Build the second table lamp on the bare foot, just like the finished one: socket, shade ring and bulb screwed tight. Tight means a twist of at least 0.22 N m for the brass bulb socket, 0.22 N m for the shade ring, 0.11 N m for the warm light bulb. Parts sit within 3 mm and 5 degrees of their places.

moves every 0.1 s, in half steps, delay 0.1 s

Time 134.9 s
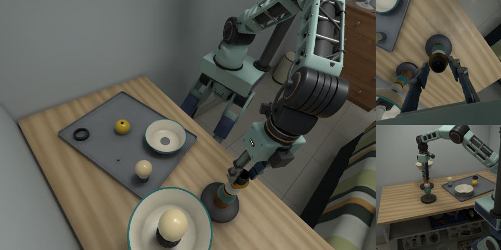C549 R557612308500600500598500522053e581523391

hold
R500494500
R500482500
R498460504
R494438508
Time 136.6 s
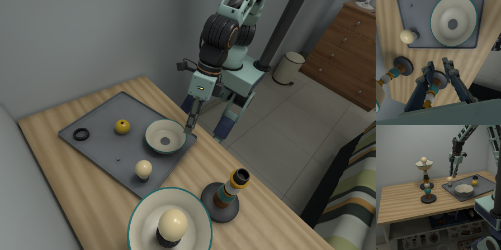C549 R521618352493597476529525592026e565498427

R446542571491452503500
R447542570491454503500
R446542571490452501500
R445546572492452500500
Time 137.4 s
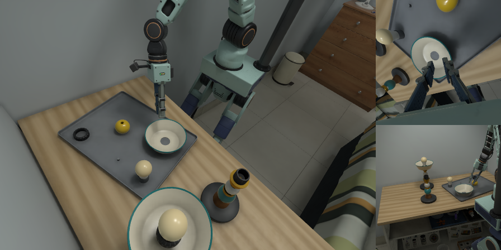C549 R496638383516591463465541584026e535503432

R481530526496476498500
R493518513497486500500
hold
hold
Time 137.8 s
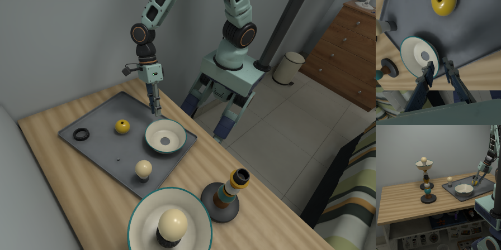C549 R492644388524590462452545576026e524509431

hold
hold
R500510492
R503524483
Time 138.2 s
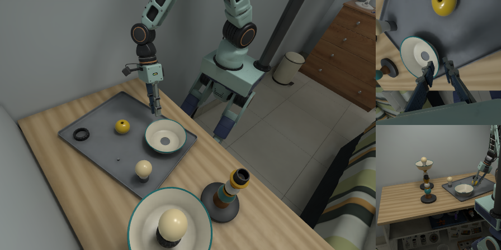C549 R492644388523590462452544576026e524509431

R509538478
R512548478
R510542482
R507530487
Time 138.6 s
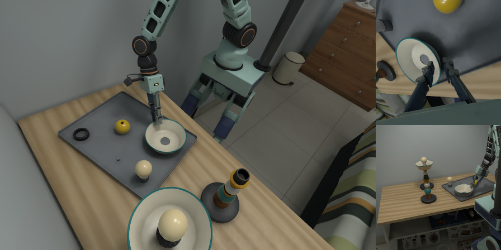C549 R494653383523590463452544576026e520513427

R503514494
R501504499
hold
R500500500500500500475
hold
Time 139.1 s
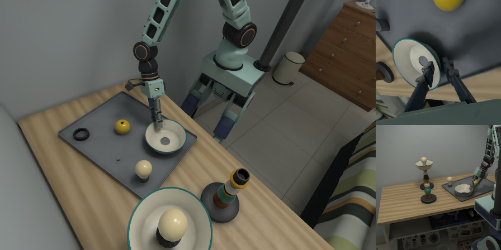C549 R495655382523590462452544576026e518516426

hold
hold
hold
hold
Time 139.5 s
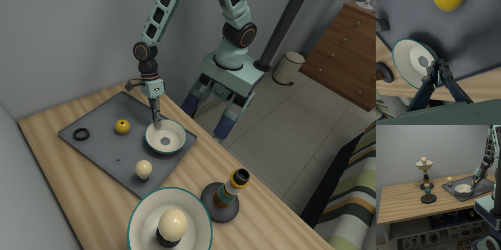C549 R495656382523590462452544576004e518516426

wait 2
R501486499
R504470496
R513446485
R523424469500498500500
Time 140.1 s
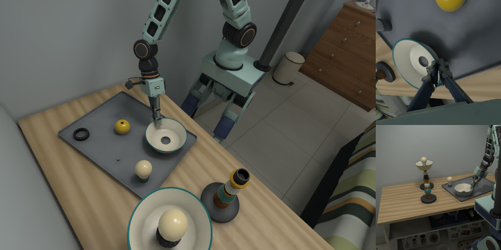C549 R495652382523590463452544576004e520514427

R536410454500496500500
R545406443
R550404436499496499500
R552406436499494499500
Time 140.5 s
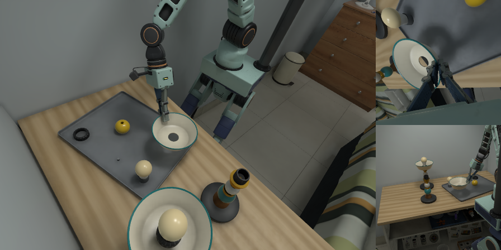C549 R503634372523590463450543575004e535504429

R552406433
R554408435499496499500
R555408433
R555412431499496499500
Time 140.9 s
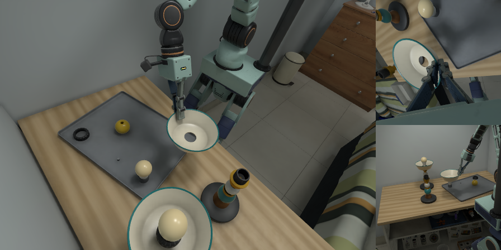C549 R515613358524590465448543574004e549498433

R557418426499496499500
R563426421499496499500
R568448415499494499500
R571472410497494497500
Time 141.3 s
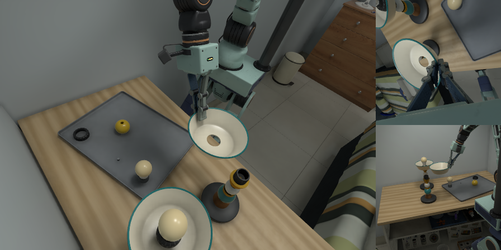C549 R528595343525591466446542573004e555496434

R566506418497494497500
R554528432
R535532456
R517524478497498500500
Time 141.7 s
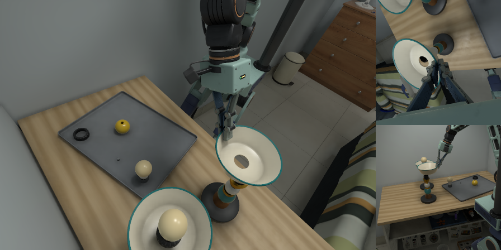C549 R542595325527590467443543570004e555500424

R504512493
hold
hold
hold
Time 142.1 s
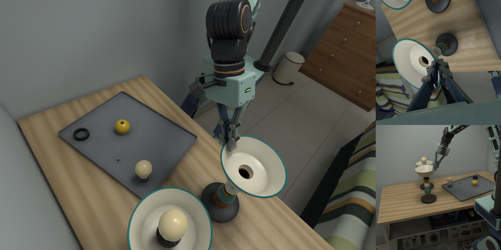C549 R545598322528590466443543569004e555501422

R499508501497500500500
R499516501
R499518499497500500500
R500520500
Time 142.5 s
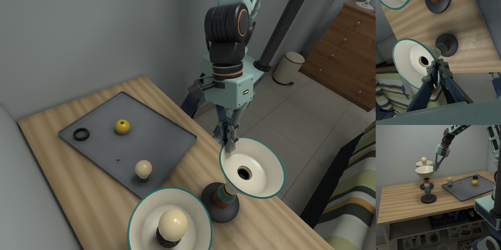C549 R545600322527590465443544569004e555501422

R499524501
R499526501
R500526500
R500522500499500499520
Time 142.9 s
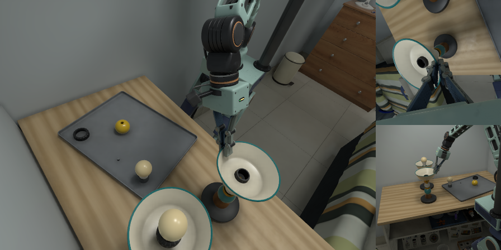C549 R544606322527590465443544569004e554502420

R500512500
hold
hold
hold
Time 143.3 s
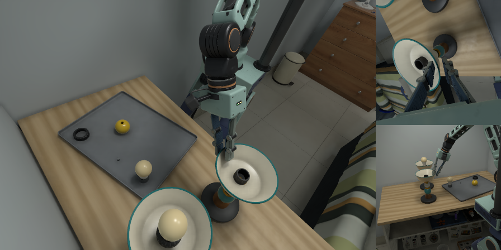C549 R544608322528589464443545568026e553502419

hold
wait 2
R497488506
R493474510
R484450518501498501500
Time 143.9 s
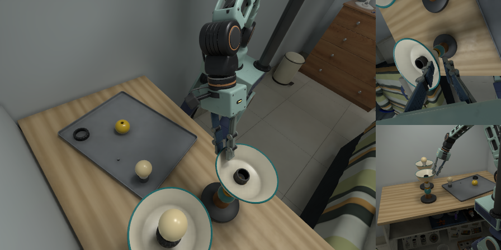C549 R544606323528589464443545568026e553502420

R470438523503494503500
R436458531506488503500
R403492537508480506500
R386514540511472509500
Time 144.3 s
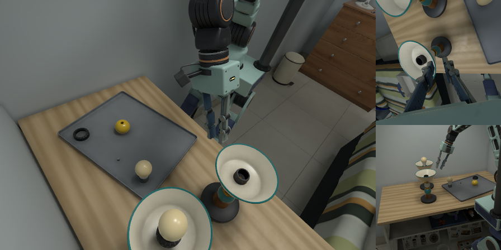C549 R534596329528591469437542565026e553500424

R383522540511468512500
R386534540511468512500
R389542540510468513540e451538464
R390548539508472512540
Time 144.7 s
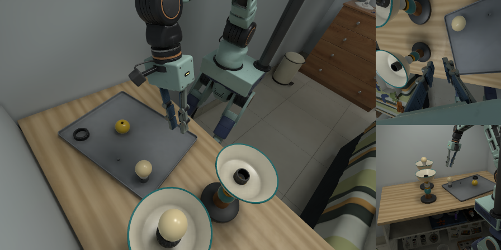C549 R508602337526595482420532551026e541507417

R393552536507474513540
R392558537505476511537
R396558536504480510500
R396560536504480510500
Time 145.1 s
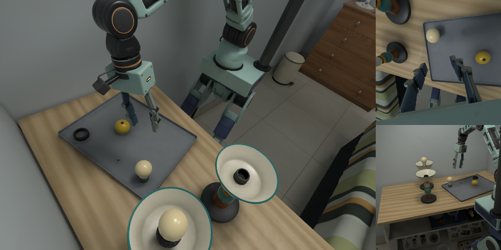C549 R484614345522597491409523535071e529516411

R399560536503480511500
R397562534504480513500
R399562533504478513500
R399564533503476514500
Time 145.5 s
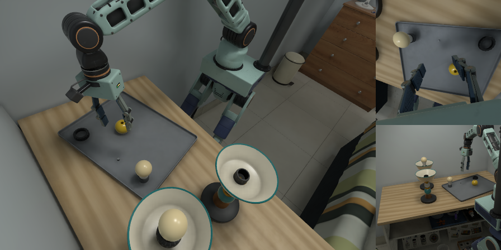C549 R461628353515599497403516520074e517529408

R397564534501474513500
R399560533501476513500
R400562532500478514500
R413560528498480513500
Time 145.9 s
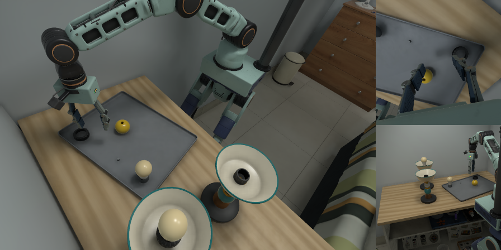C549 R438642360507600500400507502074e504545408

R429554521498482510500
R452540513500486508500
R474528505500492508500
R490512498
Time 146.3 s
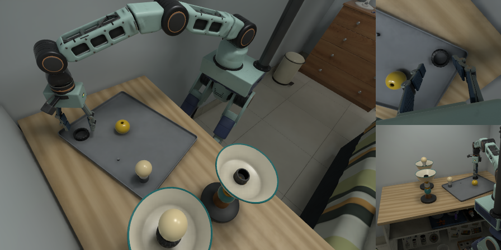C549 R425653365502600500401502489074e496560410

hold
R499500499500500500500
hold
hold
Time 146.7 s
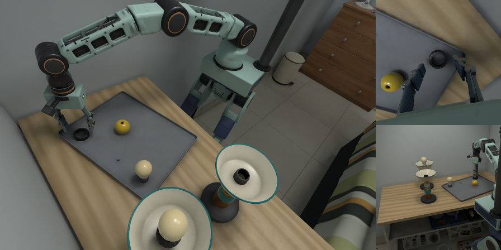C549 R424653364500600500401500489074e496561410

R501506499
R501514499
R500526500
R499530499
